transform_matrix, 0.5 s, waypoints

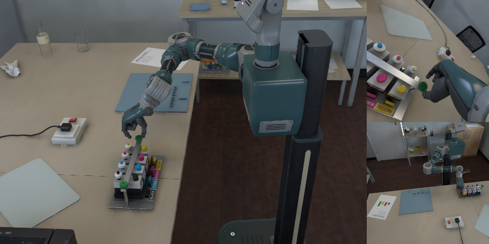R 505 -84 857, -1 0 -100, 99 -13 -1, 21, tips 8 20 124, 15 68 125, 6 43 75, -10 40 66, -21 39 60. Base. Camera 310 1152 1768, 1 -82 -57, -100 2 -5
matrix: 0.134 0.991 -0.007 0.505 0.991 -0.134 -0.004 -0.084 -0.005 -0.006 -1.000 0.857; gripper: 0.021; thumb: 0.008 0.020 0.124; index: 0.015 0.068 0.125; middle: 0.006 0.043 0.075; ring: -0.010 0.040 0.066; little: -0.021 0.039 0.060
base: 0.000 0.000 0.000

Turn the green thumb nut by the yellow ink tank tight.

matrix: 0.135 0.991 -0.002 0.496 0.991 -0.135 -0.001 -0.055 -0.001 -0.002 -1.000 0.857; gripper: 0.013; thumb: 0.019 0.027 0.124
base: 0.000 0.000 0.002
